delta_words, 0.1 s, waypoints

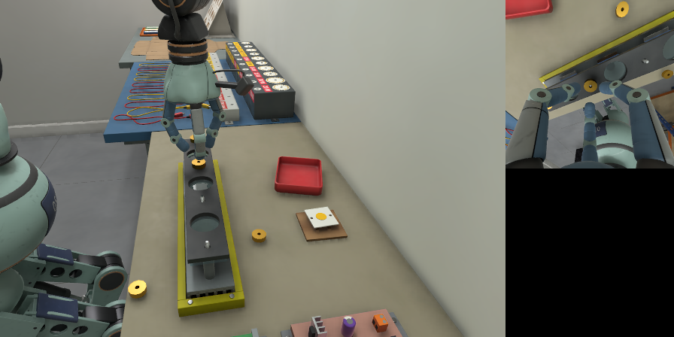R -95 283 537, 2 100 0, -70 1 -71, 33, tips 0 -24 147, 22 13 146, -21 12 147. Base. Camera 414, 1 52 85, 100 -1 0

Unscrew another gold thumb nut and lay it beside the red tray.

R down 8 tipaway 1 cw 34 open 1i500500500m500500500 B500500500
